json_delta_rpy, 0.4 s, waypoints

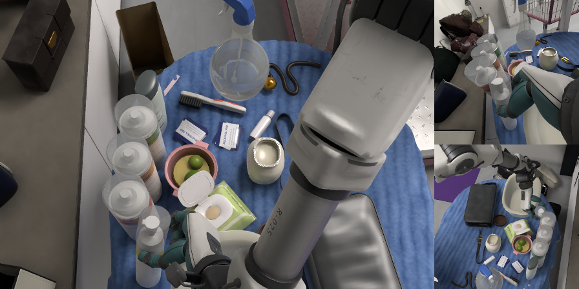R 635 -702 131, -15 -73 -67, -86 43 -27, 25, tips 21 19 124, 15 73 125, 6 45 62, -10 44 55. Camera 799 -630 880, -38 5 -92, 14 99 0

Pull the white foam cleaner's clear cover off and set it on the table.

{"arm": {"position": {"x": 0.1, "y": -0.2, "z": 0.3}, "grip": 0.45, "thumb": {"thumb_x": -4.7, "thumb_y": -11.9, "thumb_z": 0.1}, "index": {"index_x": 0.3, "index_y": 14.0, "index_z": 0.0}, "middle": {"middle_x": 0.0, "middle_y": -1.4, "middle_z": 8.7}, "ring": {"ring_x": 0.0, "ring_y": -1.0, "ring_z": 5.0}}}
